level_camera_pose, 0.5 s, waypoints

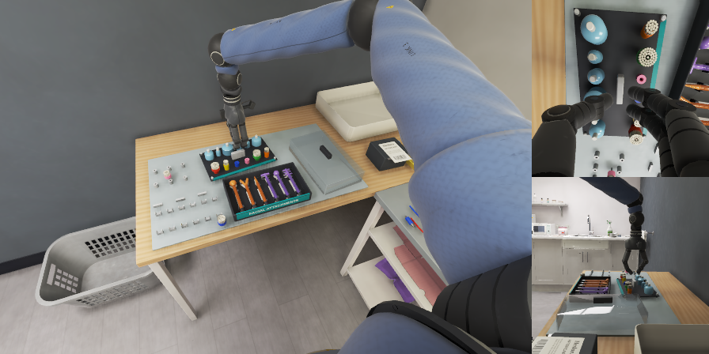R -117 646 802, 0 100 0, 42 0 -91, 20, tips 0 -22 177, 15 21 178, -15 20 178. Camera 756, 0 73 68, 100 0 0
R471661450500600500542500409020t500500500i500500500m500500500

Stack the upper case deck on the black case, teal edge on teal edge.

R471675450500600500542500409021
